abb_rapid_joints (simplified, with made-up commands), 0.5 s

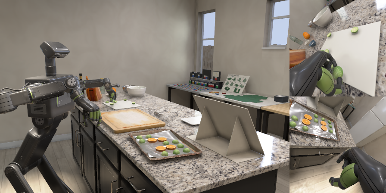R joints 100 75 -86 128 -109 78 -125, 427 -283 171, 0 -1 -100, 100 0 0, 30, tips 15 15 125, 15 78 125, 7 44 74, -9 41 66, -21 39 60. L joints 107 126 -102 93 48 -72 61, 135 766 59, 0 1 -100, -3 -100 -1, 19, tips 17 -22 107, 17 -69 108, 7 -44 67, -10 -41 59, -22 -40 54. Torso joints 453. Base. Camera 975 -1395 534, -24 95 -18, 97 24 0
T_ROB_R: MoveAbsJ [99.8,75.2,-85.5,128.4,-109.2,77.6,-125.2], v10, fine, tool0;
T_ROB_R: g_MoveTo 30.3;
T_ROB_R: Set_thumb [15.5,15.5,124.9];
T_ROB_R: Set_index [15.3,77.6,125.5];
T_ROB_R: Set_middle [6.6,43.9,74.3];
T_ROB_R: Set_ring [-9.5,40.5,66.0];
T_ROB_R: Set_little [-21.0,38.7,59.9];
T_ROB_L: MoveAbsJ [106.7,125.7,-101.7,93.1,48.3,-72.4,60.7], v10, fine, tool0;
T_ROB_L: g_MoveTo 19.1;
T_ROB_L: Set_thumb [16.7,-22.4,106.9];
T_ROB_L: Set_index [17.3,-69.0,107.7];
T_ROB_L: Set_middle [6.5,-44.0,67.0];
T_ROB_L: Set_ring [-10.3,-41.3,59.4];
T_ROB_L: Set_little [-21.5,-40.3,54.4];
Set_torso [452.6];
Set_base [0.0,0.0,0.0];

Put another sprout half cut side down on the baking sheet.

T_ROB_R: g_MoveTo 30.1;
T_ROB_R: Set_middle [6.5,44.1,73.7];
T_ROB_R: Set_ring [-9.5,40.6,66.0];
T_ROB_R: Set_little [-20.5,38.7,59.2];
T_ROB_L: MoveAbsJ [107.3,121.9,-106.5,114.1,46.8,-77.8,69.4], v400, fine, tool0;
T_ROB_L: g_MoveTo 16.3;
T_ROB_L: Set_thumb [16.5,-23.7,106.1];
T_ROB_L: Set_index [17.8,-65.4,106.7];
T_ROB_L: Set_middle [6.5,-44.0,67.8];
T_ROB_L: Set_ring [-10.0,-41.0,59.7];
T_ROB_L: Set_little [-21.1,-40.2,54.5];
Set_base [-0.1,0.2,0.0];
